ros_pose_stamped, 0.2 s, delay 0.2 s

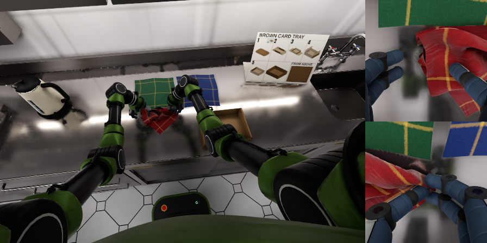R 634 -48 36, 4 0 -100, 14 -99 0, 0, tips 0 -4 144, 12 7 145, -12 4 147. L 635 153 39, 3 0 -100, -4 -100 0, 56, tips 0 37 145, 12 -35 147, -12 -35 147. Base. Camera 101 -9 873, 48 -7 -88, -15 -99 0
right_pose: {position: {x: 0.6338, y: -0.0475, z: 0.0361}, orientation: {x: -0.997, y: -0.071, z: -0.018, w: 0.001}}
right_gripper: {position: 0.0000}
right_thumb: {thumb_x: 0.0000, thumb_y: -0.0036, thumb_z: 0.1442}
right_index: {index_x: 0.0115, index_y: 0.0069, index_z: 0.1447}
right_middle: {middle_x: -0.0115, middle_y: 0.0038, middle_z: 0.1466}
left_pose: {position: {x: 0.6348, y: 0.1535, z: 0.0386}, orientation: {x: -1.000, y: 0.018, z: -0.015, w: 0.001}}
left_gripper: {position: 0.0557}
left_thumb: {thumb_x: 0.0000, thumb_y: 0.0374, thumb_z: 0.1454}
left_index: {index_x: 0.0115, index_y: -0.0354, index_z: 0.1466}
left_middle: {middle_x: -0.0115, middle_y: -0.0355, middle_z: 0.1468}
base: {forward: 0.0000, left: 0.0000, turn_left: 0.000}

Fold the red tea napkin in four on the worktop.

right_pose: {position: {x: 0.6338, y: -0.0474, z: 0.0362}, orientation: {x: -0.997, y: -0.071, z: -0.018, w: 0.001}}
right_thumb: {thumb_x: 0.0000, thumb_y: 0.0237, thumb_z: 0.1266}
right_index: {index_x: 0.0115, index_y: -0.0126, index_z: 0.1346}
right_middle: {middle_x: -0.0115, middle_y: -0.0197, middle_z: 0.1327}
left_pose: {position: {x: 0.6350, y: 0.1577, z: 0.0545}, orientation: {x: -1.000, y: 0.018, z: -0.015, w: 0.001}}
left_gripper: {position: 0.0566}
left_thumb: {thumb_x: 0.0000, thumb_y: 0.0376, thumb_z: 0.1452}
left_index: {index_x: 0.0115, index_y: -0.0368, index_z: 0.1463}
left_middle: {middle_x: -0.0115, middle_y: -0.0358, middle_z: 0.1468}
base: {forward: 0.0001, left: 0.0001, turn_left: 0.000}
